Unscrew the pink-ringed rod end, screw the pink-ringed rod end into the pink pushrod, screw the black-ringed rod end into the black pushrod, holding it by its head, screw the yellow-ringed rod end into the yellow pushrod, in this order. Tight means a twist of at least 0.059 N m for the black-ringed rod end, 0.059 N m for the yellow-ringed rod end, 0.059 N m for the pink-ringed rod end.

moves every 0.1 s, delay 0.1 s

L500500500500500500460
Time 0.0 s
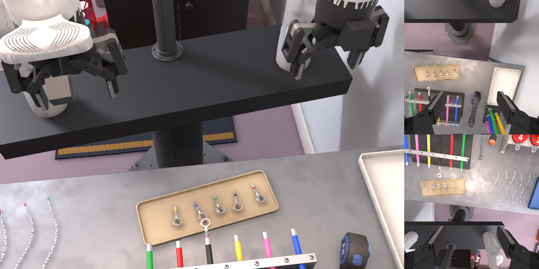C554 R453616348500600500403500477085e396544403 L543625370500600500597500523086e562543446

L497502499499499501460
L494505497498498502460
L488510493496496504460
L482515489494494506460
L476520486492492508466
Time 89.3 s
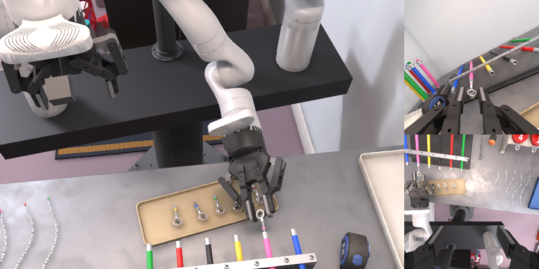C554 R453616348500600500403500477085e396544403 L521678334515508401409541490025e476600417

L500500499498499518500
L501501499499499518500
L500500500499499518500
L500500500499498518500
L500500500499498517500
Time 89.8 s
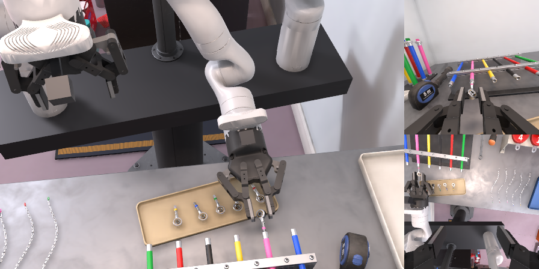C554 R453616348500600500403500477085e396544403 L521678334514510402401506486025e481597412

L500500500499499517500
L500500500499499517500
L500500500499499518500
L501500500499499518500
L500500500499499517500
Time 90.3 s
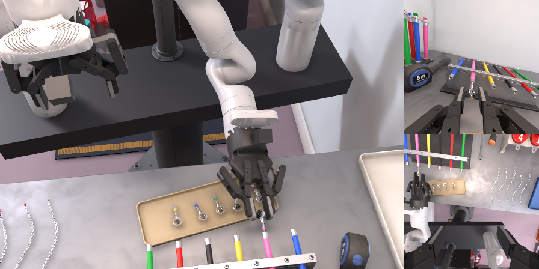C554 R453616348500600500403500477085e396544403 L521678334513512402405472484025e487594407

L500500500499498517500
L500500500499498518500
L500500499498499518500
L499500500499499518500
L501500500499498517500
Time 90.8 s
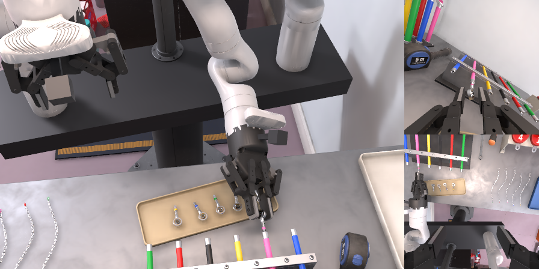C554 R453616348500600500403500477085e396544403 L521679334512513402421441483025e492592403

L500499500499499516500
L500501500499499510500
L500500500
hold
L500500499500500500484
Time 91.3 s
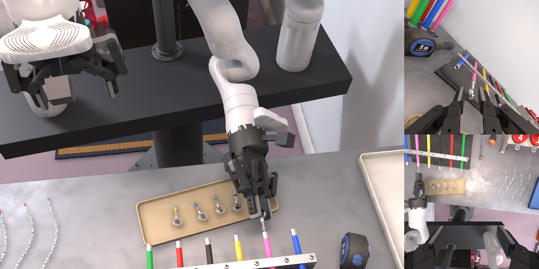C554 R453616348500600500403500477085e396544403 L521678334511513402431429483025e494592401

L500500500
hold
hold
hold
L500500500500500500497
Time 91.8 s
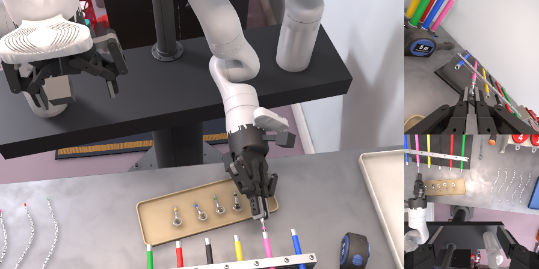C554 R453616348500600500403500477085e396544403 L521678334511513402431429483009e494592401

hold
hold
L500500500502503484500e480503519
L500501500503505469500e459509540
L500501500503505464500e452517549
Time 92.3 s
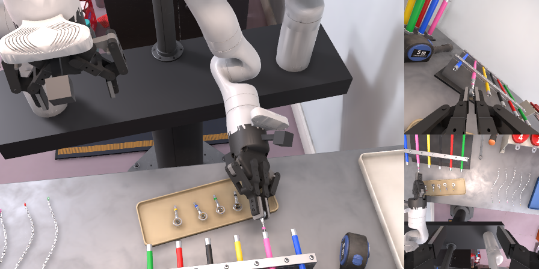C554 R453616348500600500403500477085e396544403 L521678334510513401416447484009e486594409

L500501500503505463500e452525553
L500501500503505463500e454533554
L500501500503505462500e456543556
L500501500503505461500e459553558
L500502500503505460500e465565558
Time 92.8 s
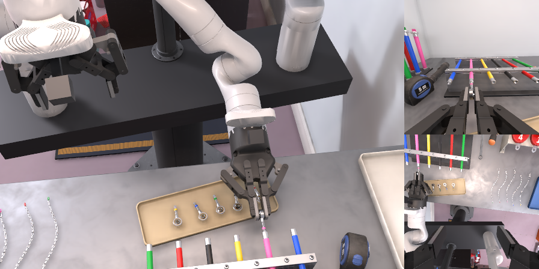C554 R453616348500600500403500477085e396544403 L521678334510514401402517493009e461614438

L500501500503505459500e474569552
L500501500504506457500e484558538
L500501500504506457500
L500501500503506457500
L500501500503506456500
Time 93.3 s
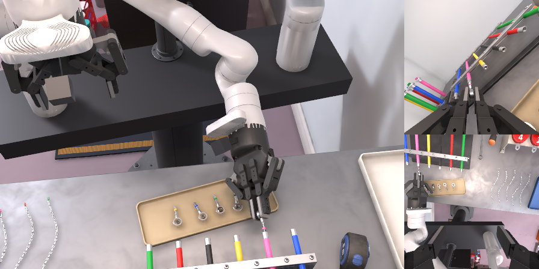C554 R453616348500600500403500477085e396544403 L521678334510514401445583506009e453642457

L500501500504506456516
L501501500503505465500e500523507
L501500500502504477500e501511502
L501500500501502489500e500505500
hold
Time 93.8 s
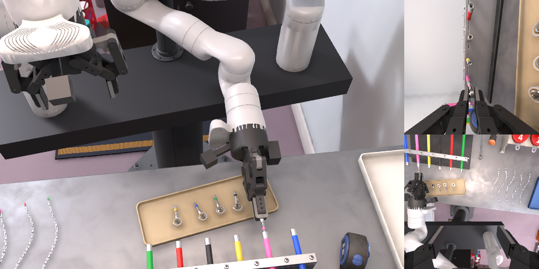C554 R453616348500600500403500477085e396544403 L521678334510514401498599514018e452654461

hold
hold
hold
hold
L499500500498497519500
L499500500497494538500
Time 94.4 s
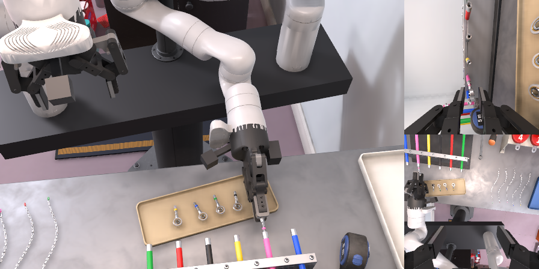C554 R453616348500600500403500477085e396544403 L521678334510514401486598512025e452651460

L500500499496494544500
L501500499496494544500
L500500500497494543500
L500500500497494541500
L501500500496494539500
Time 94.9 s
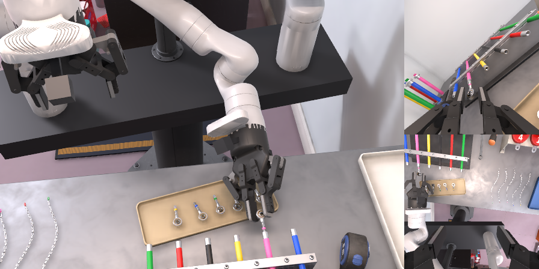C554 R453616348500600500403500477085e396544403 L521678334511514402417555499025e455628449

L500500499496495537500
L500500499497495536500
L500501500497495536500e517466471
L500501500497495537500e525459460
L500500499497495538500e535456450
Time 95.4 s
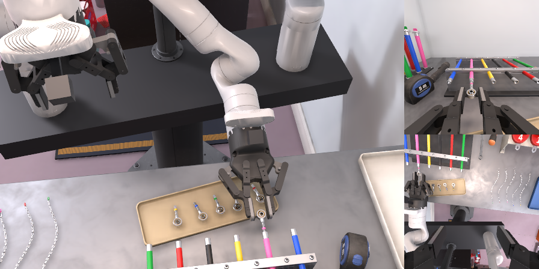C554 R453616348500600500403500477085e396544403 L521679334511514402402486487025e464609434

L500500499496495539500e543459445
L500500499496495540500e547466444
L500500499497495540500e550474445
L500500499497495540500e552482448
L500500499496495539500e552491450
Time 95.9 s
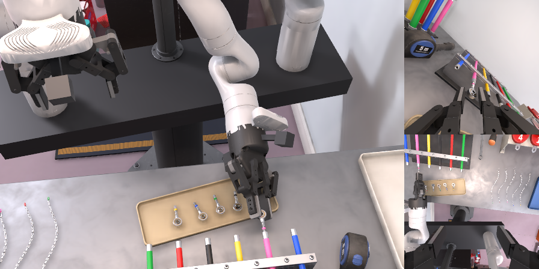C554 R453616348500600500403500477085e396544403 L521678334512514402441421482025e490592406

L500500499496496538484e553498451
L500501499497496538500e554504453
L501501499497496533500e548509461
L500501499499500506500e508504492
L500502499502504477500e466497525
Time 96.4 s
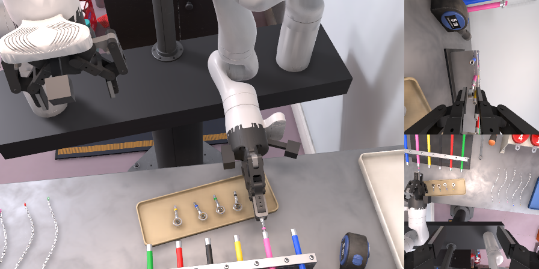C554 R453617348500600500403500477085e396544403 L521678334512514402491402485009e511592388

L498501500503506465500e449496542
L498501500504506463500e446501547
L499501500504506462500e446508550
L499501500504505462500e447515552
L499501501503505462500e449523553
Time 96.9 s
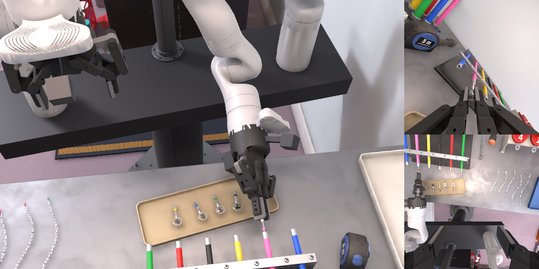C554 R453616348500600500403500477085e396544403 L521678334511514401430431483009e483595412

L499502501503505461500e451531555
L499502501504505461500e454540557
L499502501504505461500e458549558
L500500502504505461500e468547548
L500500502503505461500
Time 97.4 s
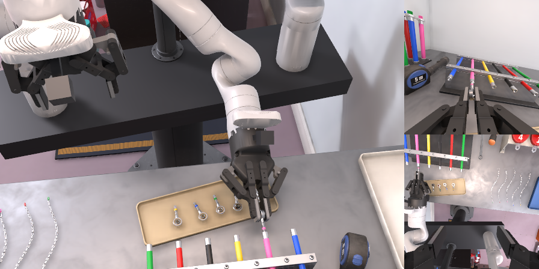C554 R453616348500600500403500477085e396544403 L521678333510514402401496489009e460615439

L500500502503505461500
L500500502503506460500
L500500502504506459500e489534524
L500500502504506458500
L500500502503506457500
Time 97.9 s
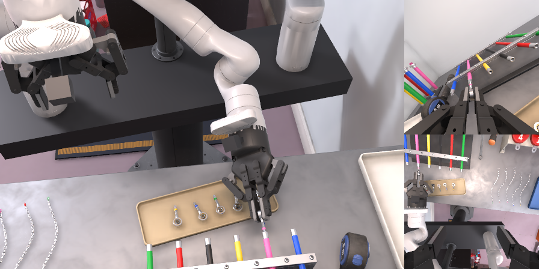C554 R453616348500600500403500477085e396544403 L521678333510514402424565502009e454632451

L500500502503506456500
L500500502504506455500
L500500502504506458516
L500500502503505467500
L500500502502503479500
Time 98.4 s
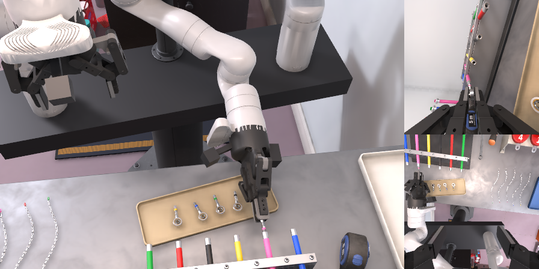C554 R453616348500600500403500477085e396544403 L521678334510514402489599513011e452651460

L500500501501501490500e500506504
Le500501500
hold
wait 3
L499500500498498519500
L499500500496495538500
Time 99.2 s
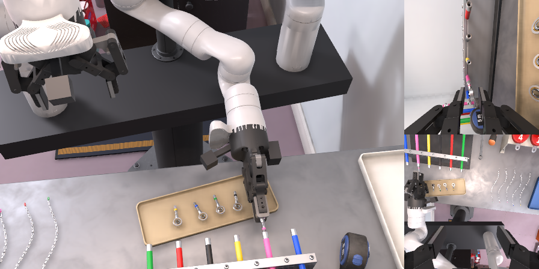C554 R453616348500600500403500477085e396544403 L521678334510514402494599514025e452649460

L501500500496493544500
L500500500496494544500
L500500500496494542500
L500500500497494540500e509459474
L500500499497495539500e511462473
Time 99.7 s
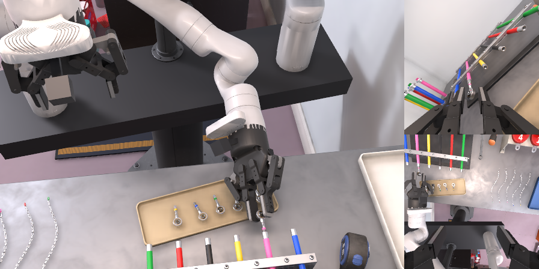C554 R453616348500600500403500477085e396544403 L521678334511514401422562500025e455627448

L501499499497495538500
L500500500497495536500
L500500500497495535500
L500501499497495535500e516474474
L500501499497495537500e527464460
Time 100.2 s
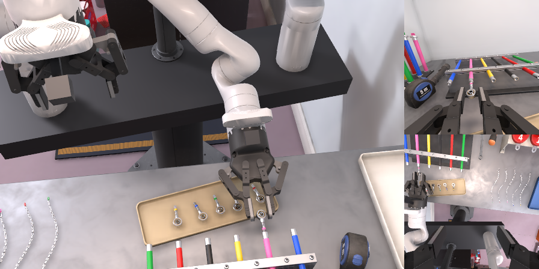C554 R453616348500600500403500477085e396544403 L521678334511514401401494489025e463611436

L500500500497495539500e538459449
L500499499496494540500e545463445
L500500499496495540500e548471445
L500500499497495539500e550479447
L501500499497495539500e552486449
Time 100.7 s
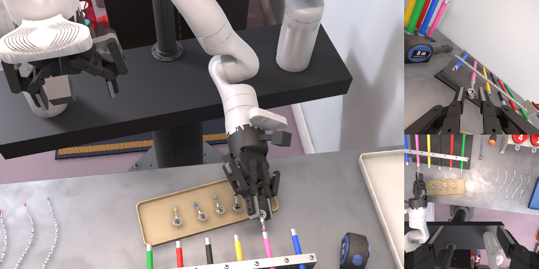C554 R453616348500600500403500477085e396544403 L521678334512513402434427482025e487593408

L500500499496496538484e552495451
L500501499496496538500e554502452
L499501499497496535500e550507458
L500501498499499509500e513503489
L500502499502504479500e470498523
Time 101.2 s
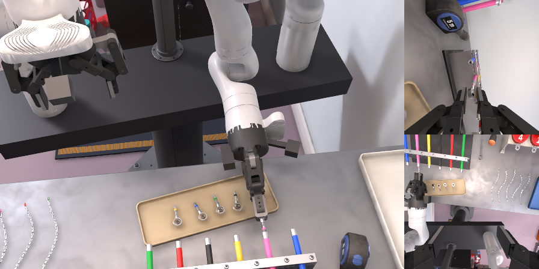C554 R453617348500600500403500477085e396544403 L521678334512514402495401485009e509592390

L499501499503506466497e450498541
L499501500504506463500e447503547
L500501500504505462500e447510549
L500501500503505462500e448517551
L500501500503505462500e450525553
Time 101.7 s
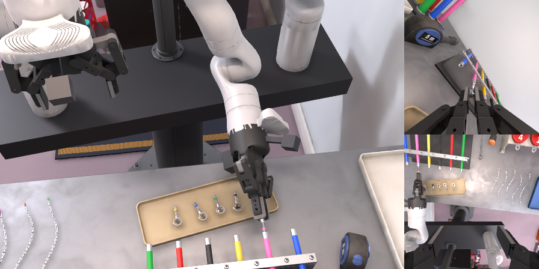C554 R453616348500600500403500477085e396544403 L521678334511514402436425483009e481595413

L500501500504505462500e452533555
L500502500504505461500e455542557
L500502500504505460500e459553557
L500501500503505461500e469552548
L500501500503505462500e480542533
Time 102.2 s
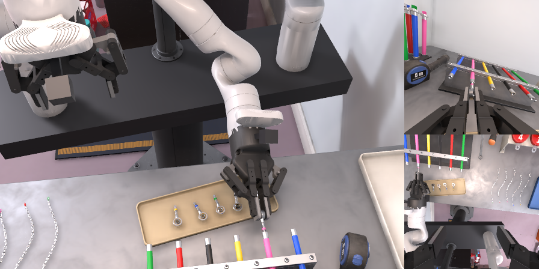C554 R453616348500600500403500477085e396544403 L521678334510514402402487488009e459617441

L500501499503505461500e487535524
L500501500503506460500e489534521
L500501500504506460500e491535520
L500501500504506459500
L500501500503506458500
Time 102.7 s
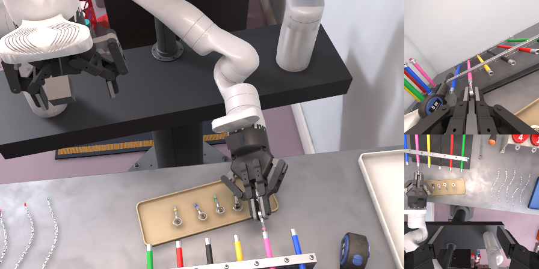C554 R453616348500600500403500477085e396544403 L521678334510514402419559500009e453635453

L501501500503506456500
L501501499504506455500
L501501499504506459516
L501501499503504470500e501518505
L501501499501502481500e500507502
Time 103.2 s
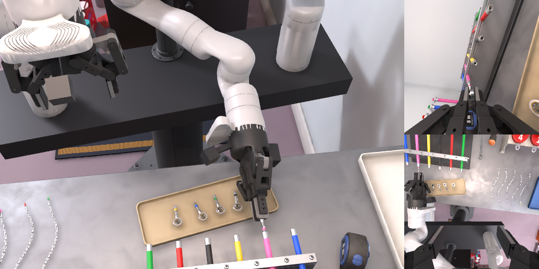C554 R453616348500600500403500477085e396544403 L521678334510514402486598513009e452653461

L501500499501501492500e500503499
Le500501498
L500500500
hold
hold
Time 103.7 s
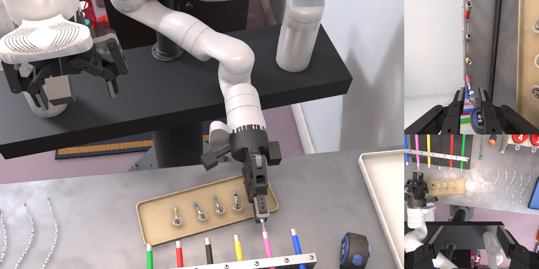C554 R453616348500600500403500477085e396544403 L521678334510514402498599514025e452654461

hold
L500500500498498519500
L500500500496495538500
L500499500496493544500
L499500500496494544500
L500500499496494542500
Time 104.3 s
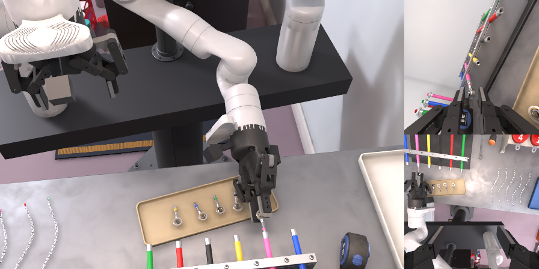C554 R453616348500600500403500477085e396544403 L521678334510514401446584506025e453638454

L501500499497494541500e509457474
L500500500497495539500e511459474
L501500500497495537500
L500500500497495537500
L500500499497495537500e516469473
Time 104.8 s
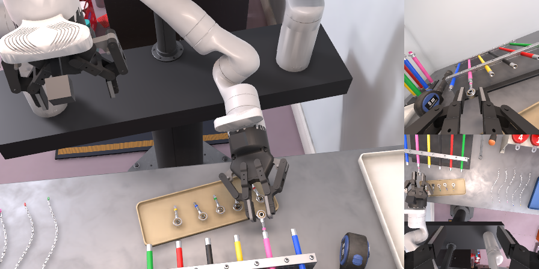C554 R453616348500600500403500477085e396544403 L521678334510514401403522493025e459618441

L500501499497495537500e524461462
L500501499497494538500e535455451
L500500500496494539500e542458446
L500499499496495539500e546467445
L501499499497495538500e548475447
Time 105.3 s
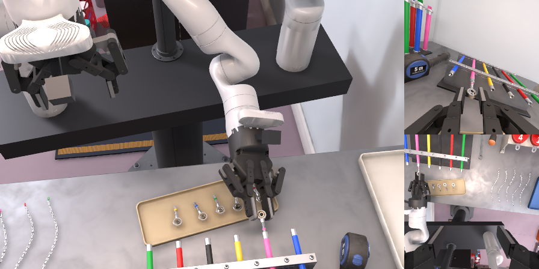C554 R453616348500600500403500477085e396544403 L521679334512513402415450483025e478597417

L500500499497495538500e550482449
L499501499497496538500e551491450
L500500498496496538484e552498451
L500501499496495539500e554504453
L500501499497496535500e550509458
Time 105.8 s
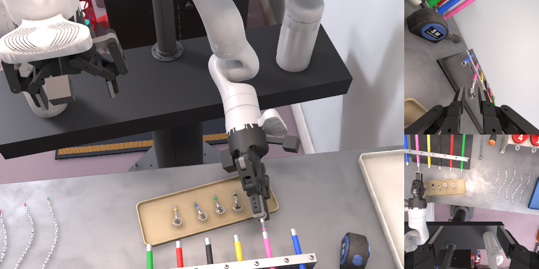C554 R453616348500600500403500477085e396544403 L521678334512514402473405484025e507591391

L500502499499500509500e513504488
L500502499502504479500e470497522
L498501501503506465500e449496541
L499501501504506463500e446500547
L499501501504506462500e446506550
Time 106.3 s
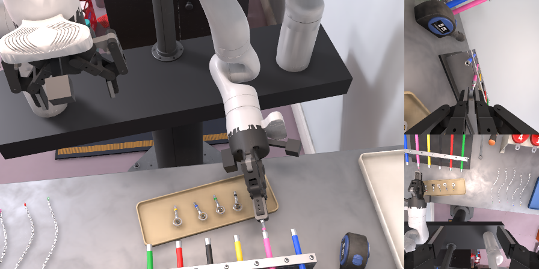C554 R453616348500600500403500477085e396544403 L521678333511513401460410483009e495592401

L499501501504505462500e447514552
L499501501504505462500e449521554
L499502501504505461500e451530555
L499502501504505461500e453539557
L499502501504505461500e457549558
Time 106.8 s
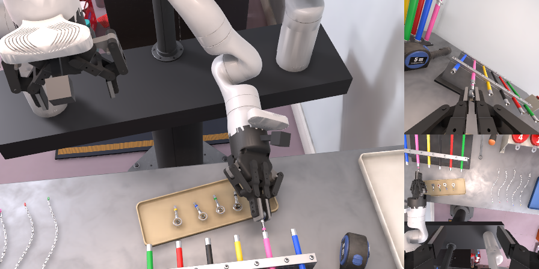C554 R453616348500600500403500477085e396544402 L521678333510514401410459485009e468605428

L500501502503505460500e466549549
L500500502503505461500e479539535
L500500502503505461500e485532527
L500500502504506460500e488532525
L500500502504506459500e489534524
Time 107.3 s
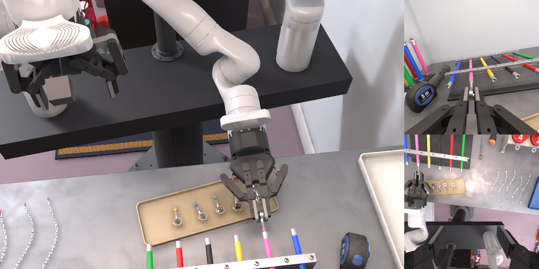C554 R453617348500600500403500477085e396544403 L521678333510514401405530494009e456625446

L500500502503506458500e491536524
L500500502503506456500e492539524
L500500502504506455500e494541523
L500500502504507454500
L500500502504506457516
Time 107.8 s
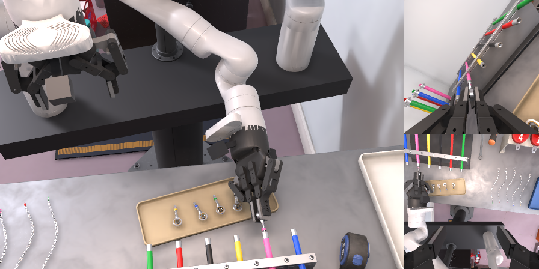C554 R453616348500600500403500477085e396544403 L521678333510514402456589508009e452645457

L500500502503504467500
L500500502502503479500e500515507
L500500501501502490500e500505502
L500500501500501496500e500502501
hold
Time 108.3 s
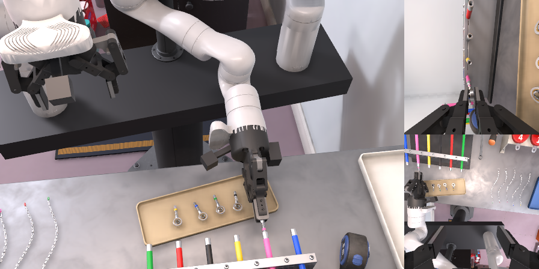C554 R453616348500600500403500477085e396544403 L521678333510514402497599514021e452652460

hold
L500500500
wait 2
L500500500498497519500
L500500500497494538500
L500500500496494544500
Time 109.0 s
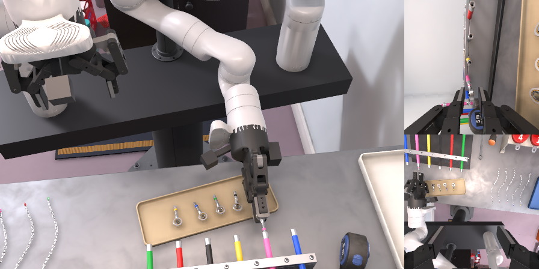C554 R453616348500600500403500477085e396544403 L521678334510514401477597511025e452644458

L499500500496494544500
L500500500496494543500
L500500499496495541500
L501500499497495539500
L500500500497495537500
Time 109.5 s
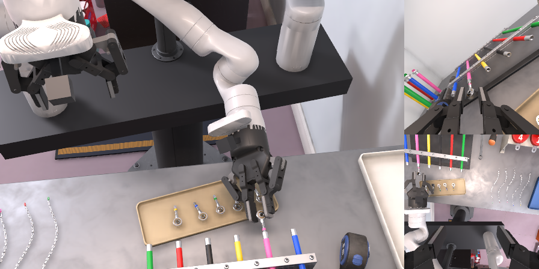C554 R453616348500600500403500477085e396544403 L521678334510513401413549498025e456624445

L500500500497495536500
L500500499497495536500e517466472
L500500499497495537500e527458460
L500501500497495538500e536456451
L501500500497495539500e543460446
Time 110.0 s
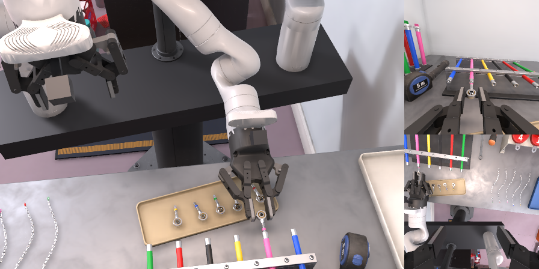C554 R453616348500600500403500477085e396544403 L521678334511513401403479486025e469604427

L500499499497495539500e547467445
L500500498497495539500e549475447
L499500499496495539500e550484449
L500500499496495538500e551492450
L500501499497496538484e553498452
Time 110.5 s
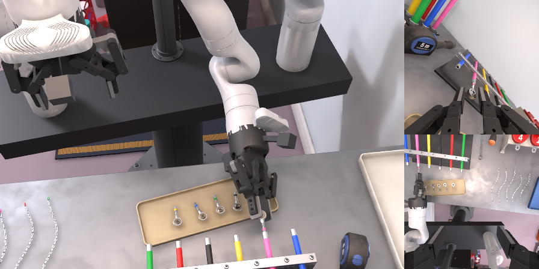C554 R453616348500600500403500477085e396544403 L521678334512513402446417482025e496591400

L500501499497496538500e555505453
L500501499497496535500e551510459
L500502498499499509500e513505488
L500502499502504479500e469497522
L498502501503506466500e448495541
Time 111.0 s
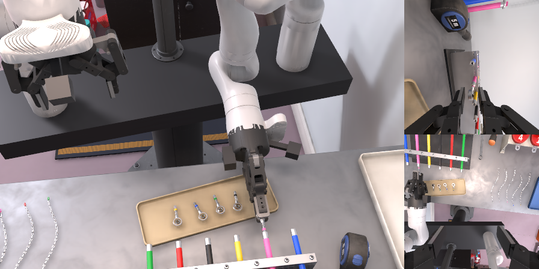C554 R453616348500600500403500477085e396544403 L521678333511514402486402485025e507592390

L500501501504505463500e445498547
L499501501504505462500e446504551
L499501501504504461497e447512552
L499501501504504462500e449519554
L499501501504505462500e450528556
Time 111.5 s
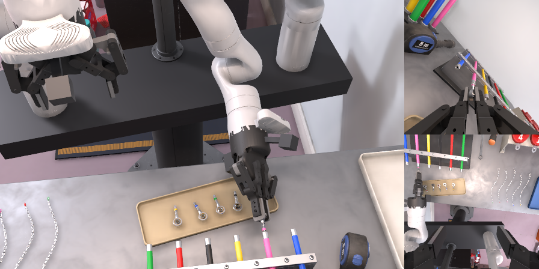C554 R453616348500600500403500477085e396544402 L521678333511513401426435483009e479597416

L499501501504505461500e452538557
L500502501504505460500e456548558
L500502501504506460500e461558557
L500501501503506460500e472554546
L500501501503505460500e482543533
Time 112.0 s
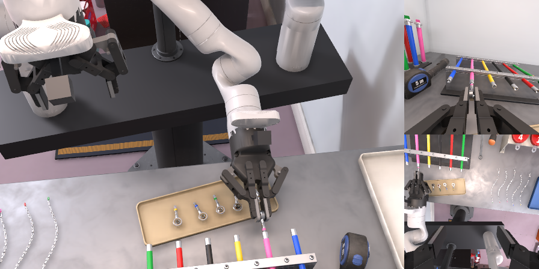C554 R453616348500600500403500477085e396544403 L521678333510514402400502490009e458620443

L500501501503505460500
L500501501503506459500
L500501501504506457500
L500501501504506456500
L500501501504506455500e496545521
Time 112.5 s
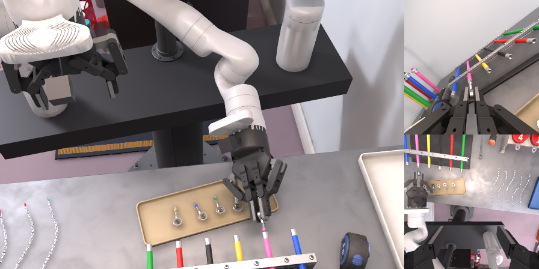C554 R453616348500600500403500477085e396544403 L521678333510514402430571503009e453639455

L501501501504507454500
L501501501503506459516e500536513
L501501501502504470500e501517506
L501500501502503481500e500506502
hold
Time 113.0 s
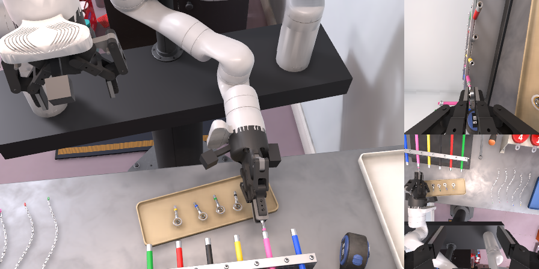C554 R453616348500600500403500477085e396544403 L521678333510513401494599513009e452654461

hold
L499500500
hold
hold
hold
L500500500498497519500
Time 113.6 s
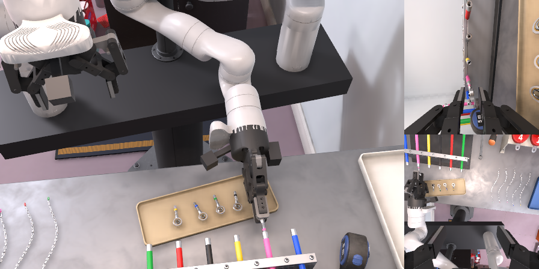C554 R453616348500600500403500477085e396544403 L521678333510514402498599514025e452654461

L500500500497494538500
L500500499496494544500
L500500500496494544500
L500500500496494542500e505463481
L500500500497494541500e508461477
